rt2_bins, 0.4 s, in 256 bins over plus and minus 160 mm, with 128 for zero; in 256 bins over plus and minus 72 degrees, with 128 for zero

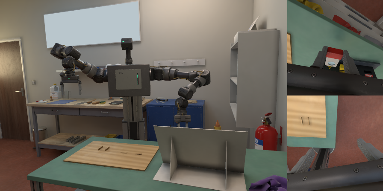R 454 -365 391, 0 0 -100, 0 -100 0, 110. L 460 402 89, 34 -1 -94, 2 100 0, 39. Base. Camera 1904 210 557, -99 -5 -14, -4 100 -4

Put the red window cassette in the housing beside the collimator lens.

0 128 128 128 128 128 128 0 155 206 129 128 127 134 186 128 128 128
